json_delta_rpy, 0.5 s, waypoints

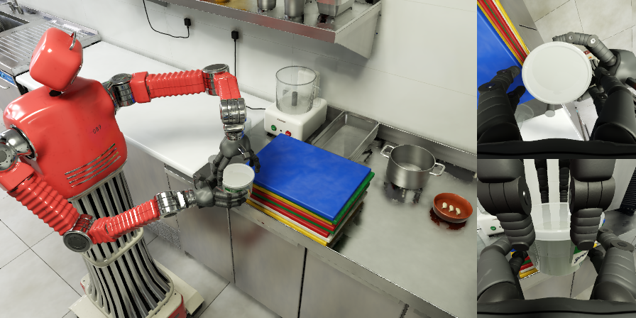R 557 236 215, 46 89 -9, 89 -46 0, 97, tips 18 -56 147, 18 57 147, -18 54 147, -18 -52 147. L 559 243 271, 0 -1 -100, -45 -89 0, 116, tips 20 67 147, 18 -65 147, -18 -63 147, -18 66 147. Camera 1183 -477 1117, -50 59 -64, 78 62 -4

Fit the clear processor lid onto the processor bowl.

{"right": {"position": {"x": -0.4, "y": -0.1, "z": 1.3}, "rotation": {"roll": 0.1, "pitch": -0.1, "yaw": 0.0}, "grip": 0.65, "thumb": {"thumb_x": 0.1, "thumb_y": 24.3, "thumb_z": -0.7}, "index": {"index_x": 0.0, "index_y": -42.7, "index_z": -4.2}, "middle": {"middle_x": 0.0, "middle_y": -40.7, "middle_z": -5.2}, "ring": {"ring_x": 0.0, "ring_y": 39.4, "ring_z": -5.4}}, "left": {"position": {"x": 11.7, "y": 14.2, "z": 50.4}, "rotation": {"roll": -7.6, "pitch": -10.3, "yaw": -1.6}, "grip": 0.91, "thumb": {"thumb_x": -0.8, "thumb_y": -1.1, "thumb_z": -0.9}, "index": {"index_x": 0.0, "index_y": -0.1, "index_z": 0.1}, "middle": {"middle_x": 0.0, "middle_y": -2.5, "middle_z": 0.0}, "ring": {"ring_x": 0.0, "ring_y": -0.8, "ring_z": 0.1}}}
